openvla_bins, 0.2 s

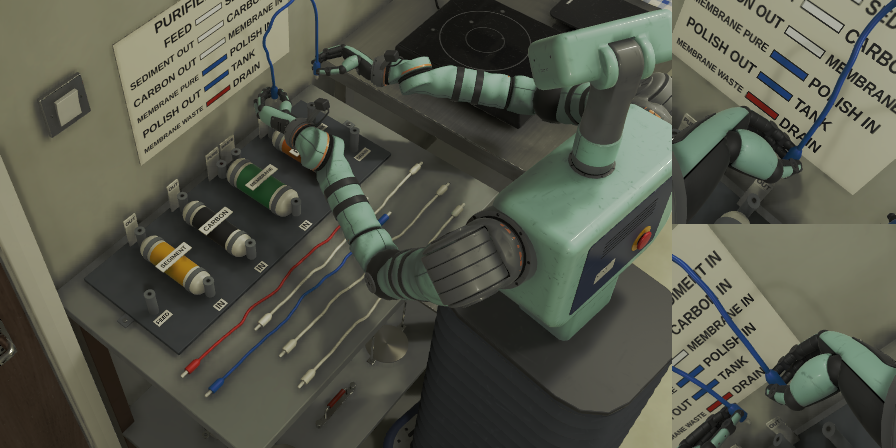R -36 -326 1817, -93 32 -17, -36 -74 57, 10, tips 13 27 104, 18 50 105, 3 50 105. L -126 -269 1795, -2 -70 72, 100 0 3, 10, tips 12 -28 105, 17 -51 105, 4 -51 105. Base. Camera 1411, 2 -62 -78

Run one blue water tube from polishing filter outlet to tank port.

128 128 128 128 128 128 0 128 128 128 128 128 128 128 128 128 128 128 128 128 128 128 0 128 128 128 128 128 128 128 128 128 128 128 128
